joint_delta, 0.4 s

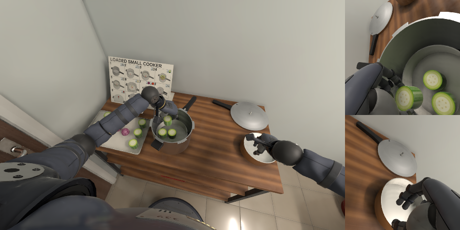R joints 48 64 -80 119 22 -67 85, 472 -285 131, 0 0 -100, 96 -26 0, 26, tips 15 27 125, 24 68 125, 7 67 126, -10 40 66, -21 39 59. L joints 30 30 -37 97 47 -75 -31, 532 158 125, 8 23 -97, -44 88 17, 26, tips 15 -19 124, 15 -75 125, 6 -45 63, -10 -42 56, -22 -42 51. Torso joints 823. Base. Camera 122 20 726, 58 16 -80, 26 -96 0

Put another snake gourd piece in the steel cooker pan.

R500500500500500500500501t500500500i500500500m500500500r500500499l500500500 L469485484438480575465485t500490499i501511498m500500501r499500501l501500500 B500500500
